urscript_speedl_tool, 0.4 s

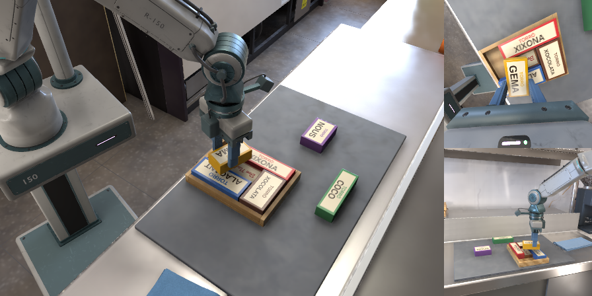R 0 582 545, -1 100 -1, 58 0 -82, 44. Camera 680, -1 72 69, 100 1 0

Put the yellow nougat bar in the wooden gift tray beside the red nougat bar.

speedl(in_tool([0.048, -0.090, 0.027, -0.01, 0.01, -0.66]), a=5)
rq_move(176)
